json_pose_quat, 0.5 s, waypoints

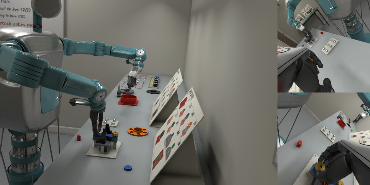R 398 -144 85, 0 -1 -100, -3 100 -1, 21, tips 16 29 124, 25 65 125, 6 64 125. L 469 397 146, 0 0 -100, 18 98 0, 20, tips 17 -22 106, 17 -72 107, 6 -43 74. Base. Camera 669 -1210 533, -9 97 -24, 99 11 7
{"right": {"position": [0.398, -0.144, 0.085], "rotation": [0.002, -0.016, 1.000, -0.004], "gripper": 0.021, "thumb": [0.016, 0.029, 0.124], "index": [0.025, 0.065, 0.125], "middle": [0.006, 0.064, 0.125]}, "left": {"position": [0.469, 0.397, 0.146], "rotation": [0.001, -0.089, -0.996, 0.001], "gripper": 0.020, "thumb": [0.017, -0.022, 0.106], "index": [0.017, -0.072, 0.107], "middle": [0.006, -0.043, 0.074]}, "base": [0.000, 0.000, 0.000]}

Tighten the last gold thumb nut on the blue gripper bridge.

{"right": {"position": [0.399, -0.143, 0.086], "rotation": [0.001, -0.521, 0.854, 0.001], "gripper": 0.026, "thumb": [0.015, 0.026, 0.124], "index": [0.024, 0.068, 0.125], "middle": [0.006, 0.067, 0.125]}, "left": {"position": [0.469, 0.397, 0.145], "index": [0.016, -0.072, 0.107]}}
